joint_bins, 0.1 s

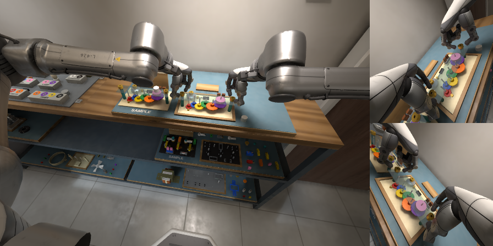R joints 85 61 -77 129 59 -66 71, 598 -90 947, 0 0 -100, 91 40 0, 15, tips 16 29 122, 18 74 123, 7 47 75, -11 44 67. L joints 83 63 -75 129 62 -64 62, 599 101 947, 0 0 -100, -87 49 0, 15, tips 16 -29 122, 18 -74 123, 7 -47 74, -11 -44 66. Torso joints 598. Base. Camera 134 13 1296, 67 11 -74, 16 -99 0

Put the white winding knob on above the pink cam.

128 128 128 128 128 128 128 35 128 128 128 128 128 128 128 128 128 128 128 128 128 128 128 128 128 128 128 37 128 128 128 128 127 128 128 128 128 128 127 129 128 128 128 128
